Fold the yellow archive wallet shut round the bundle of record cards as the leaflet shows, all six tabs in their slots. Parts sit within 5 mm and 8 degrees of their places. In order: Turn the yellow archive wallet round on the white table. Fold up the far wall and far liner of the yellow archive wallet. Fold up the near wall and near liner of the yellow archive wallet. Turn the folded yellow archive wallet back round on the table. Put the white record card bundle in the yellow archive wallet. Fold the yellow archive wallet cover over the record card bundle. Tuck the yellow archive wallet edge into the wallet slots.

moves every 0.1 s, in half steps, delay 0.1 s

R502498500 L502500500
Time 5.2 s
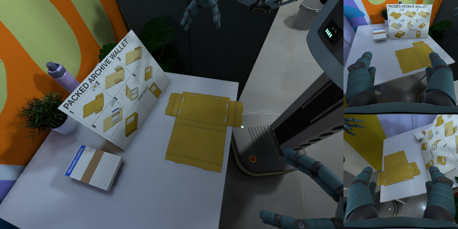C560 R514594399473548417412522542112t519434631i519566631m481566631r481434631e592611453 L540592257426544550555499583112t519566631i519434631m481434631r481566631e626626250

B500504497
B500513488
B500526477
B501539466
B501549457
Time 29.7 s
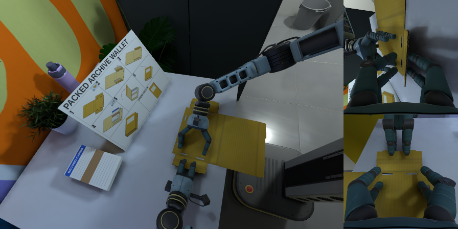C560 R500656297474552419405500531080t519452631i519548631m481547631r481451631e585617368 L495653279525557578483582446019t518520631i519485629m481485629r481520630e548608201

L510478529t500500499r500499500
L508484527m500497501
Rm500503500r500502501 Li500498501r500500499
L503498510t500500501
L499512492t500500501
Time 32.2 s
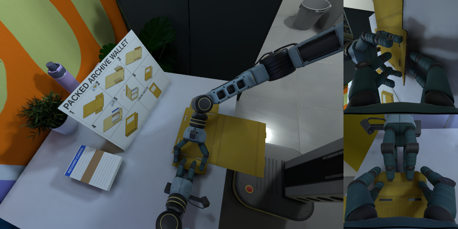C560 R495654282473547416405500531080t519452631i519548631m481549631r481452631e581616357 L494655277525557578483582446036t518526631i519474631m481474631r481526631e548608201

R502530502 L503498504t500501500i500498500m500498500r500501500
L505494509t500500499
L506488515t500501499i500497500m500497500r500501500
Rr500501501 L507482521
R504516501 L510478525t500500499i500496500m500496500r500500499
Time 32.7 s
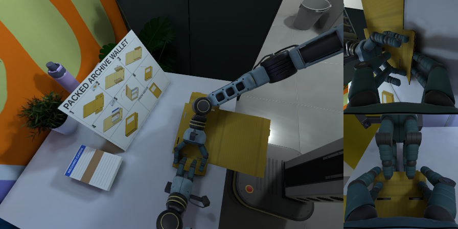C560 R495656282473546416405500530080t519452631i519548631m481548631r481451630e581616355 L495654278525557578483582446043t518531631i519472631m481472631r481531632e548608201

L510476529498500500500i500497500
L511476531496500501500t501497499i500496500m500496500r500497499
Rr500502501 L511478531496500501500t501498500i500502500m500502500r500498500
Rm500500501 L511480531496500501500t500496500i500505500m500505500r500495500
L510482529494500501500t500498500i500502500m500502500r500498500
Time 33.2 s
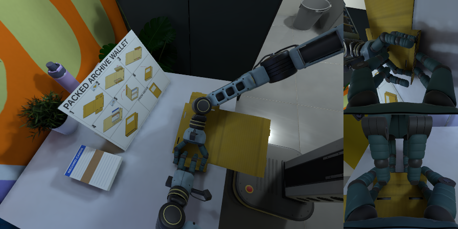C560 R495656282473546416405500530080t519452631i519548631m481548631r481451631e581616356 L496650282524559577482580443053t519538631i519469631m481469631r481538631e548607201

L510482529494500503500t499499500i500497500m500497500r500499500
Rr500503502 L510482529494500503500t500497500i500496500m500496500
R501518496 L510484529496500501500t500497500i500495500m500495500r500497500
R501518494 L508486529498500500500t500497501i500503500m500502500r500496501
L508488529498500500500t500490501i500511499m500511499r500486501
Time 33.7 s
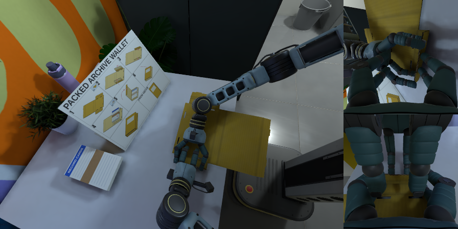C560 R495656283473546416405500530080t519452631i519548631m481548631r481451631e581616356 L497648285523565573480576438063t518548630i519468631m481468631r481549630e546606201

Rr500504501 Lt500487501i500510498
Rr500505501 L507494519i500508498
Lm500504499
hold
R503518491r500506501
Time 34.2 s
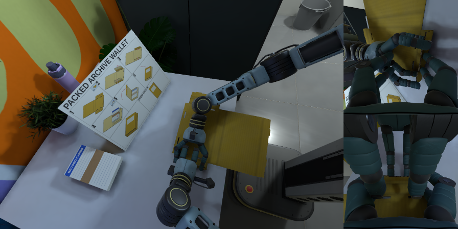C560 R495656283473547416405500530080t519452631i519548631m481547631r481450631e581616356 L498647287522567571480574436057t518552630i519478629m481478630r481553630e546605202

Rm500502501
Rr500507501 L501496504t500493501r500491501
R503518493 L495500482508500497500t500499500r500499500e503496491
Rm500502500 L489504465500500500500t500502500i500497500m500497500r500502500
R502516498r500507501 L485512454484500504500t500502500
R502510500m500501500e499498504 L481520440469500509500t500490502i500504500m500505500r500487502
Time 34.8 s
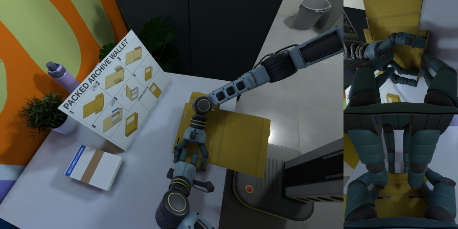C560 R496656283473546416405500531080t519452631i519548631m481549631r481451631e581616356 L496647283522568570479573435060t518554630i519477629m481477630r481554630e546604200

R502502502 L477530427459500512500t500488502i500507500m500508499r500485502
R503494504 L477528425455500513500t500489501i500508499m500509498r500485501
R505484507r500506501 L481516440454500515500t500497500i500498502m500498502r500497500
R509476519502500500500r500505501 L490500461452500515500t500489499m500495502r500490499
R516472536506500499500 L495488481450500516500t500489499r500489499
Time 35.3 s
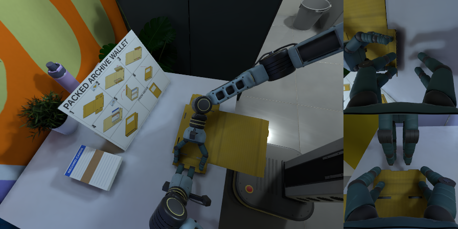C560 R496655283473547416405500531080t519452631i519548631m481549631r481455632e581616358 L492652269516586549474551418044t518543631i519482630m481483630r481541632e545600197

R521476560508500499500m500499500r500499500 L499488492450500516500t500488500
R529482583510500499500r500496499 L502496498452500515500t500488500r500488500
R533492600508500499500r500495499 L502504502460500514500t500493500i500503499m500503499r500493500
R537498610r500496499 L503508506473500510500t500487496i500520492m500520492r500479494
R537504610502498498500 L505510509t500496500i500499500m500499500r500496500
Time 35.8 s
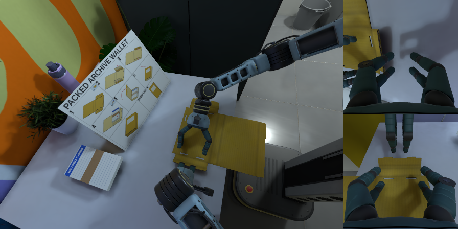C560 R500651298473552419405499531080t519452631i519548631m481549631r481454631e585616370 L491652267506598518470518406029t518526631i519480631m481480631r481526631e540597201

R536510602 L505508509494500501500t500493499i500508498m500507498r500490498
R528516581e531496542 L505506507t500501502i500490503m500489503r500504502
R518524552 Li500493502r500503502
R510528527 Li500492502
R505530509 Lm500496501
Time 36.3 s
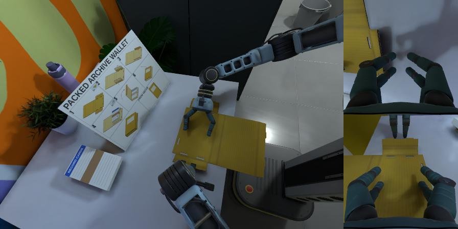C560 R506654315474553419405500530080t519452631i519548631m481549631r481452631e594617381 L492653268505599513470514406023t518521631i519481630m481481630r481520631e539597203

R503526504
hold
R502518500502500500500
Rm500499500
hold
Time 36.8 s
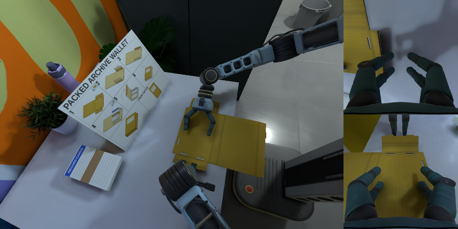C560 R506656316474552419405500530080t519452631i519548631m481548631r481452631e594617380 L492653268505599514470514406026t518521631i519479631m481479631r481521631e539597203

Rr500500501
hold
hold
hold
L498500502
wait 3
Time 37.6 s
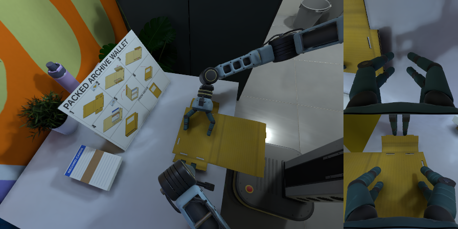C560 R506656316474552419405500530080t519452631i519548631m481548631r481452631e594617380 L492653269505599514470514406026t518521631i519479631m481479631r481521631e539597204

L504500516
Rr500501501 L509498533
L515492546496500503500
L516486554492500503500
R504518499 L516492552490500503500m500498501
L515500546i500497501
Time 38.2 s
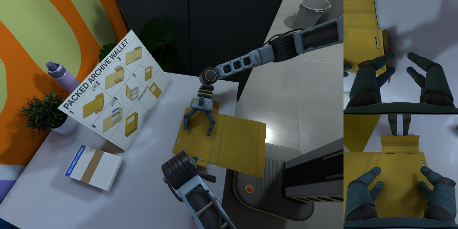C560 R506656316474552419405500530080t519452631i519548631m481548631r481452631e593617380 L493652274504599512470513405024t518521631i519481630m481480630r481521631e537598207

L514514540494500501500m500497501
L512522537494500501500i500496501
L511530535496500501500m500495502
L511536531500500500500i500493503
Rm500499501 L508540523504500497500i500491503m500491503
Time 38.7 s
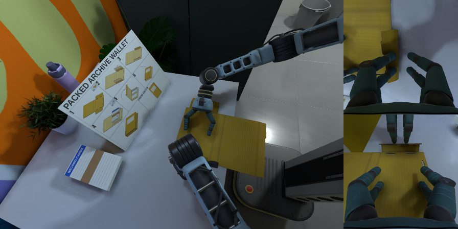C560 R506656316475552419405500530080t519452631i519548631m481549631r481453631e593617380 L496653282502600508470508405021t518521631i519484629m481484629r481521631e535600214

L506538515i500491503m500490503
Rm500499501 L503528508498500500500
L501518504492500503500i500501500
L500510502490500503500i500503499
Rm500499500 Li500504499
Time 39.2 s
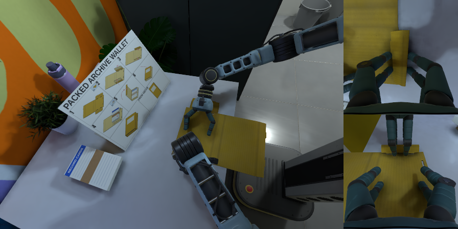C560 R506656316474552419405500530080t519452631i519548631m481548631r481452631e594617380 L497659286502600507470508405030t518521631i519475632m481474632r481521631e536602217

Li500504499m500501500
Li500505499m500502500
Rr500500501 Lt501500500i500504499
Rm500498500 Li500502499m500504499r500500499
Rr500499500 Li500504500m500506499r500495499
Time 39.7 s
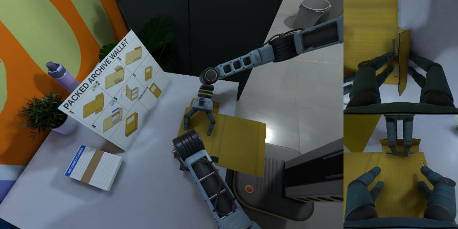C560 R506656316474552419405500530080t519452631i519548631m481549631r481452631e594617380 L497659286501600506470506405027t518522631i519479631m481474632r481522631e536602218

Li500505500m500515499r500494500
Lm500514499r500499500
Li500505500m500514499
L500506498i500505500m500508499r500500499
Lm500507499
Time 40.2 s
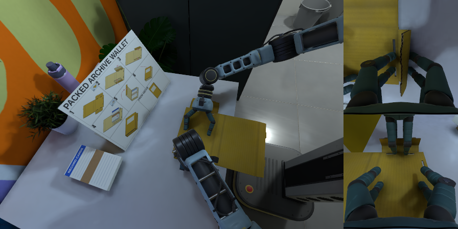C560 R506656316474552419405500530080t519452631i519548631m481548631r481452631e594617380 L497659286501600506470506405022t519522631i519484631m481481632r481522632e536602218

Lt500490497i500511495m500515494r500484495
Lt500480492i500525486m500530485r500468486
Lt499471485i500535474m500540473r500457474
Lt500478488i500530478m500530478r500465477
Lt500484491r500470480
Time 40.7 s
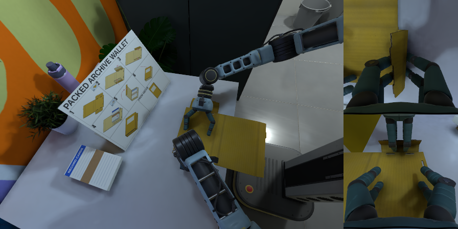C560 R506656316474552419405500530080t519452631i519548631m481548631r481452631e594617380 L497660286502600506470506405000t519510627i519495627m481495627r481510628e536602218

L499504496500500500500i500528479r500471481
L499504496502500498500t500485493
L499506494506500497500
Rr500500501 L499506494508500497500
hold
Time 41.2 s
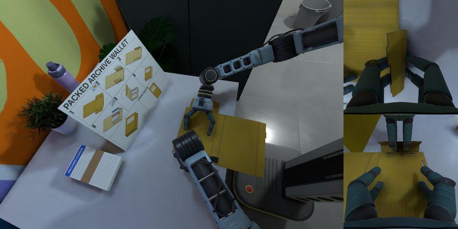C560 R506656316474552419405500530080t519452631i519548631m481548631r481452631e594617380 L497660286502600508470509405000t519510627i519496627m481496627r481509628e536602217

hold
hold
L500504498488500502500
Rm500498501 L500502500477500506500e486488528
L503500504469500509500
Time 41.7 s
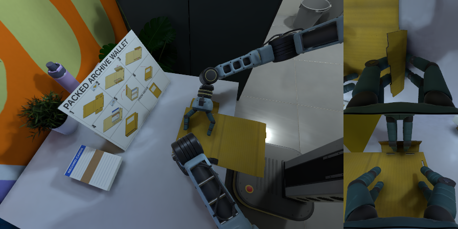C560 R506656316474552419405500530080t519452631i519548631m481548631r481452631e593617380 L497660286503600508470508405000t519510627i519496627m481496627r481510628e535602218

L503498506467500511500
L503496508467500511500
L503494510467500509500
Rm500498500 L503492510467500509500
L503490510469502509500
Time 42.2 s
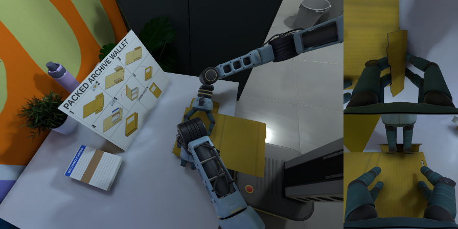C560 R506656316474552419405500530080t519452631i519548631m481548631r481452631e594617380 L497659287496599488470487405000t519511627i519496626m481496627r481510628e533600225

L503488508477502508500
Rr500501500 L503488506
Rm500499500r500501500 L503490504492500503500
hold
L500492502
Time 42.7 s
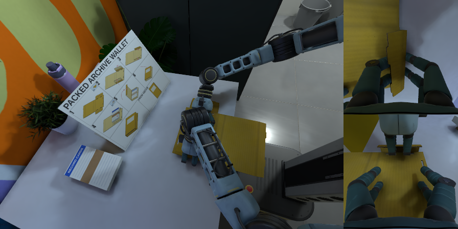C560 R506656316474552419405500530080t519452631i519548631m481547631r481451631e594617380 L498659288492596473471472409000t519511628i519497626m481497626r481510628e532599232

hold
hold
Rm500499501r500502501 L503492506
L504492512
hold
Lt500488494i500521485m500521485r500477487
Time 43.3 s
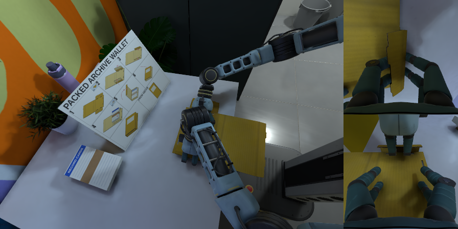C560 R506656316474552419405500530080t519452631i519548631m481548631r481451631e594617380 L498659288492596472471471409000t519511628i519497626m481497626r481510628e532599234

L503492506t500496498i500507496m500507496r500492496
Rm500500501 L502490502502502500500t500501500i500498500m500498500r500501500
L499480496510502497500t500503500i500496501m500496501r500503500
L499470492517500493500t500504500i500494501m500494501r500504500
L499466492527500492500t500512501i500481503m500482503r500510500
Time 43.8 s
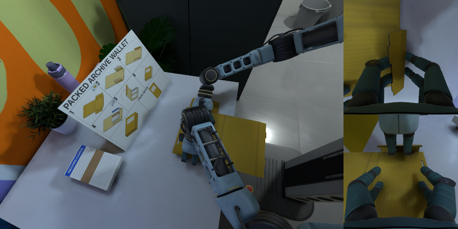C560 R506656316474552419405500530080t519452631i519548631m481548631r481452631e594617380 L498658288492596474471473408002t519514629i519496626m481496626r481514630e532599232

Rm500499500 L497466492531500489500t500514502i500480504m500482504r500512501
L496462488533500489500t500512502i500484503m500485503r500512501
L493460483533500489500t500502502i500496502m500495502r500504501
L492468473531500489500t500492499i500511498m500510498r500488498
Rm500499500 L488480463527500492500t500496500i500502500m500501500r500496500
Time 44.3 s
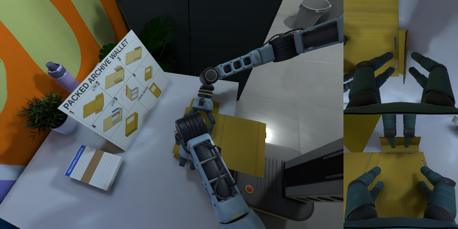C560 R506656316474552419405500530080t519452631i519548631m481548631r481452631e594617380 L497650287498600495470495405036t519529631i519477630m481478630r481527631e533598222

L486496458519500493500t500497500m500501500
L486508458514500496500t500490498i500512496m500512496r500487496
L490510471510500497500t500498501i500497501m500497501r500501501
L496506484t500494499i500508498m500507498r500490498
Lt500504501i500492502m500491502r500506502
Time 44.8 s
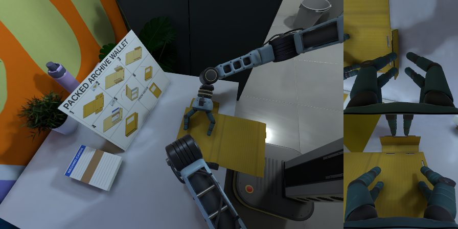C560 R506656316474552419405500530080t519452631i519548631m481548631r481452631e594617380 L495648279503599510470511405017t519518630i519485629m481486629r481516630e536598210

hold
Li500493502m500493502
Rm500498500
Lm500498501
hold
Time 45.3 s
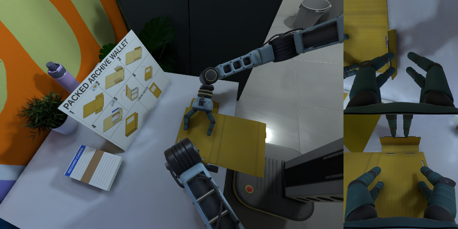C560 R506656316474552419405500530080t519452631i519548631m481548631r481452631e594617380 L495648279503599511470511405026t519521631i519479631m481479631r481521631e536598210

Lr500501500
Lm500499500
Lt500497500i500503500m500502500r500497500
L499500494494500501500t500495499i500508498m500508498r500492498
L496500486488500504500t500486495i500523491m500523491r500477491
L494504485484500504500t500477489i500535481m500535481r500465481
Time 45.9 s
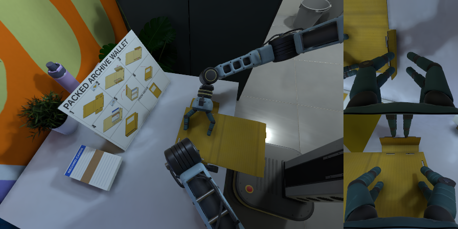C560 R506656316474552419405500530080t519452631i519548631m481548631r481452631e594617380 L495648278503599510470510405022t519519631i519481631m481480631r481519631e536598210

L496510486484500504500t500502502i500496502m500496502r500504502
L497512490488500504500
Rr500501500 Lt500510504i500484506m500487505r500513505
Rm500498501
Lt500502500i500496501m500497501r500503501
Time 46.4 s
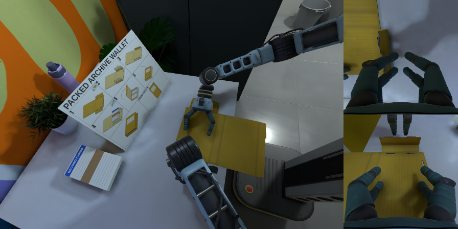C560 R506656316474552419405500530080t519452631i519548631m481548631r481452631e594617380 L494650276500600501470501405015t519517631i519486630m481485630r481515630e535597211

hold
hold
Rr500501501 L505500518486500504500
L511500535473500508500
L512502541463500512500
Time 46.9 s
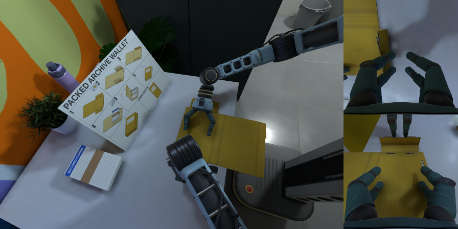C560 R506656316474552419405500531080t519452631i519548631m481548631r481452631e594617380 L494650276500600499469499405021t519519631i519482631m481482631r481518631e535597212

L512504539459500512500
L511508533459500512500
L510512529461500512500
L508516525463500512500m500499500
L507518519469500511500
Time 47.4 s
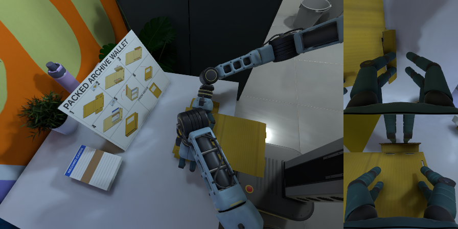C560 R506656316474552419405500530080t519452631i519548631m481548631r481452631e594617380 L496651283492596472471471409019t519519631i519483631m481483631r481518631e531597229

L504514512479500507500
Li500497501m500496501
L500506502i500495501m500495501
Rm500497500 Lm500494502
Li500494502m500493502
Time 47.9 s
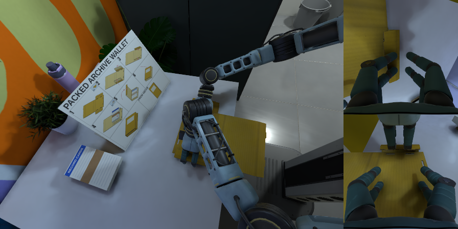C560 R506656316474552419405500530080t519452631i519548631m481548631r481452631e594617380 L497653285487590458473456414017t519519631i519485630m481485630r481518631e531597237

Li500493502
Lm500492502
L500506500506500497500i500493502m500492502
L499508496521500493500i500492502m500492502
L499512494535500489500m500492502
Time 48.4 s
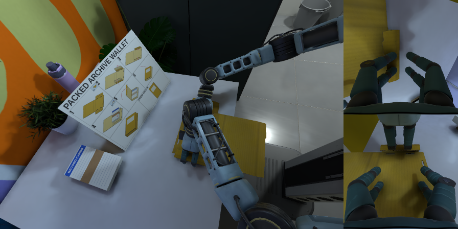C560 R506656316474552419405500530080t519452631i519548631m481548631r481452631e594617380 L497653285487591459473457414019t519519631i519484630m481484630r481518631e531597236

Rr500501501 L499514492542500486500i500493502m500492502
Rm500497501 L497516492546500485500e510508430
L497516494546500485500i500495502
L497516494546500485500
L499516494546500485500i500497501m500498501
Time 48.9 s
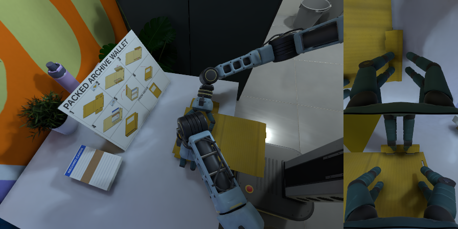C560 R506656316474552419405500530080t519452631i519548631m481548631r481452631e594617380 L497655285496599485470484406023t519519631i519479632m481478632r481518631e532599225

L499516494543500488500i500498501m500502500
Li500499500m500505499
Li500501500m500505499
Li500502500m500506499
L498502498502500500500i500502500m500506499
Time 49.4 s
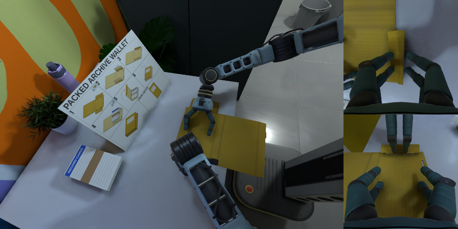C560 R506656316474552419405500530080t519452631i519548631m481548631r481452631e594617380 L497657285503600509470510405024t519519631i519478632m481478632r481518631e536601215

L498502498i500503499m500506498
Lm500506498
Li500503499m500506498
Rm500497500r500501500 Li500503499
L500506498m500505499
